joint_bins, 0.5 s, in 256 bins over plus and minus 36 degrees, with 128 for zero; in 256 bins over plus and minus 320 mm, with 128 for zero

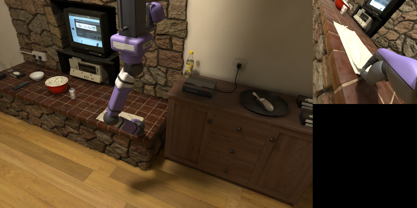R joints 41 -32 89 -66 -27 -38, 199 148 26, 22 21 -95, 68 67 30, 0, tips 16 46 119, 16 60 121, 7 33 70, -8 29 64, -17 31 57. Torso joints 164. Base. Camera -991 -626 1241, 75 35 -56, 45 -89 3

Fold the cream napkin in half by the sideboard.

128 128 128 128 128 128 58 127 114 131 127 138 130 128 129 134 128 129 132 128 128 132 128 128 128 128
